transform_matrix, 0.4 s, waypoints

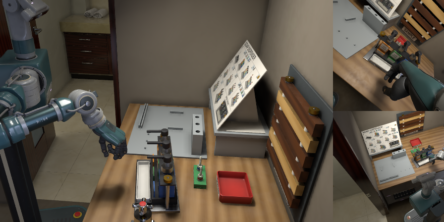R 347 -359 138, -16 6 -99, 98 -13 -17, 15, tips 15 32 124, 24 62 125, 6 62 125, -10 40 66, -22 39 59. Base. Camera 357 -1204 750, 18 86 -47, 98 -19 2
matrix: 0.136 0.977 -0.163 0.347 0.990 -0.128 0.055 -0.359 0.033 -0.169 -0.985 0.138; gripper: 0.015; thumb: 0.015 0.032 0.124; index: 0.024 0.062 0.125; middle: 0.006 0.062 0.125; ring: -0.010 0.040 0.066; little: -0.022 0.039 0.059
base: 0.000 0.000 0.000

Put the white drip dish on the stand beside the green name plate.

matrix: 0.136 0.977 -0.167 0.308 0.990 -0.128 0.057 -0.354 0.034 -0.173 -0.984 0.196; thumb: 0.015 0.031 0.124; index: 0.024 0.063 0.125; ring: -0.010 0.040 0.065; little: -0.021 0.039 0.059
